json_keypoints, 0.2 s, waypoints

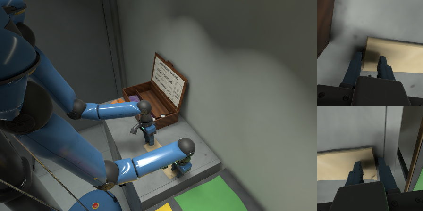R 506 -229 24, -2 15 -99, 10 -98 -15, 32. L 478 -2 27, 2 -15 -99, 10 -98 15, 32. Base. Camera 171 -632 880, 38 66 -65, 87 -50 0
{"right": {"points": [508.2, -247.0, 142.7, 503.6, -203.4, 28.0, 508.8, -254.2, 20.2]}, "left": {"points": [475.9, 16.6, 145.5, 481.0, -27.4, 30.9, 475.9, 24.1, 22.9]}, "base": [0.0, 0.0, 0.000]}

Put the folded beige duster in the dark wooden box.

{"right": {"points": [508.8, -246.8, 133.6, 504.5, -202.6, 19.2, 509.8, -253.4, 11.0]}, "left": {"points": [473.6, 18.0, 137.2, 478.7, -27.2, 23.1, 473.6, 24.2, 14.5]}, "base": [0.0, 0.1, 0.000]}
